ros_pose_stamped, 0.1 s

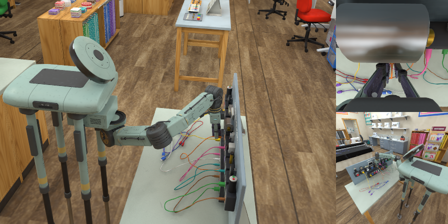R 756 75 213, 16 0 -99, 1 -100 0, 11. Base. Camera 672 -1475 1259, -10 85 -52, 99 13 3
pose: {position: {x: 0.7556, y: 0.0751, z: 0.2133}, orientation: {x: -0.997, y: -0.004, z: -0.079, w: 0.001}}
gripper: {position: 0.0107}
base: {forward: 0.0000, left: 0.0000, turn_left: 0.000}

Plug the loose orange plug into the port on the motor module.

pose: {position: {x: 0.7606, y: 0.0751, z: 0.2133}, orientation: {x: -0.997, y: -0.004, z: -0.079, w: 0.001}}
gripper: {position: 0.0000}
base: {forward: 0.0001, left: 0.0000, turn_left: 0.000}
